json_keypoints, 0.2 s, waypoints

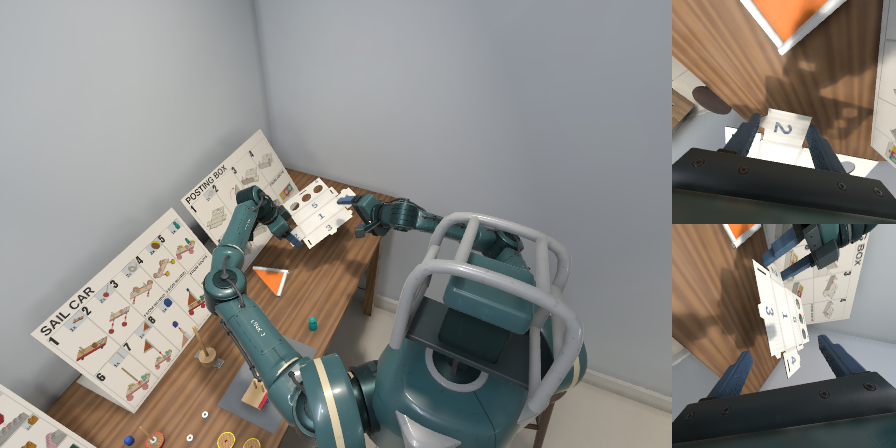R 561 -2 983, 76 36 -55, 36 46 81, 91. L 625 160 879, 3 -49 -87, 98 18 -7, 64. Base. Camera -194 277 1730, 68 -21 -70, -29 -96 0
{"right": {"points": [470.8, -46.0, 1048.4, 541.3, -27.9, 937.9, 581.6, 23.3, 1028.0]}, "left": {"points": [621.1, 219.5, 983.5, 666.0, 168.0, 876.2, 583.7, 152.6, 882.0]}, "base": [0.0, 0.0, 0.000]}

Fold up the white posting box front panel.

{"right": {"points": [478.7, -50.3, 1003.9, 566.5, -13.8, 922.5, 581.8, 18.1, 984.4]}, "left": {"points": [621.1, 219.6, 983.5, 660.1, 167.0, 876.7, 589.6, 153.7, 881.7]}}
